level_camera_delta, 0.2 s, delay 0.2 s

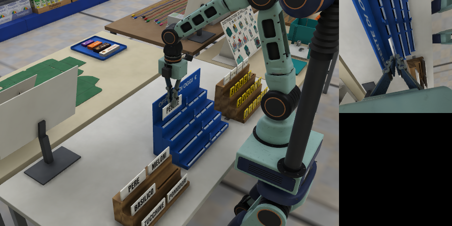R 17 801 1228, 0 100 -1, 82 -1 -57, 4. Base. Camera 1049, 0 57 82, 100 -1 0

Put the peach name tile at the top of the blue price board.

R500521502501500500497 B500500500
